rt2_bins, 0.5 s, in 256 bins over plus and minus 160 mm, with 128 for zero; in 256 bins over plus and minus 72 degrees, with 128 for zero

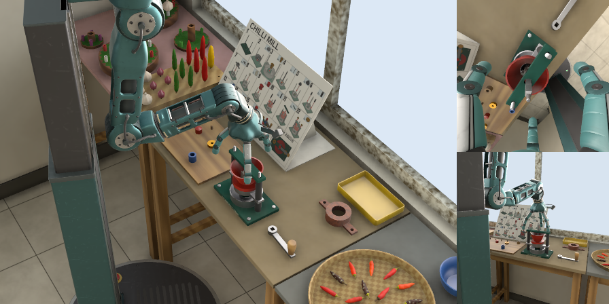R 330 27 169, -3 -4 -100, -89 -44 5, 148, tips 0 -85 152, 72 42 152, -73 42 152. Base. Camera 38 -1448 1590, 12 72 -68, 99 -17 0

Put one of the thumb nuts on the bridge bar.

0 133 148 142 130 128 162 0 128 128 128 128 128 128 128 128 128 128 128 128
